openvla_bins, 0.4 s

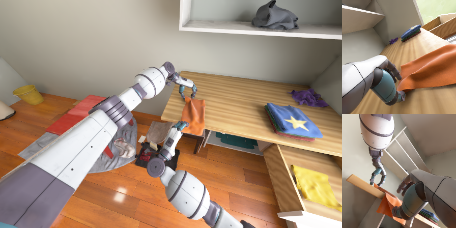R 66 91 669, 54 -20 82, 27 -88 -40, 46, tips 21 25 153, 30 91 155, 6 91 154. L 130 -131 853, 21 67 71, -98 18 11, 38, tips 21 -29 153, 30 -87 155, 6 -87 154. Base. Head 0 46. Camera 1352, 0 -69 -72

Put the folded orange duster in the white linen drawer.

120 139 119 134 129 122 99 128 128 128 128 128 128 128 128 128 115 119 137 127 121 131 80 128 128 128 128 128 128 128 128 128 128 128 128 128 128
